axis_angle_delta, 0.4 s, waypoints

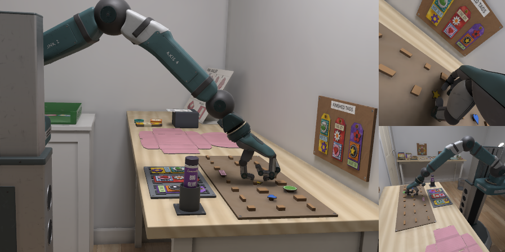R -95 -675 6, 0 0 -100, -24 -97 0, 11, tips 17 28 106, 18 65 108, 6 43 74. Base. Camera -1153 -300 343, 97 -17 -17, -16 -99 4

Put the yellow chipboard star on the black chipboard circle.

position: 0.0 0.0 -1.2; rotation: -0.46 0.78 -0.42 0.1; gripper: 1.0; thumb: 0.0 0.0 0.0; index: 0.0 0.0 0.0; middle: 0.0 0.0 0.0
base: 0.0 0.0 0.0
